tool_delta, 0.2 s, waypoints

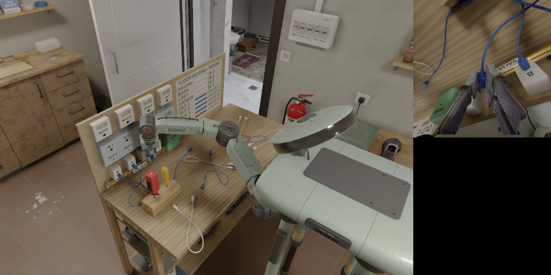R -267 969 1092, -7 96 25, -96 0 -27, 13. Base. Camera 1919, 1 62 79, 100 -1 0

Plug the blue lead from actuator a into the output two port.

R508536458488501458487
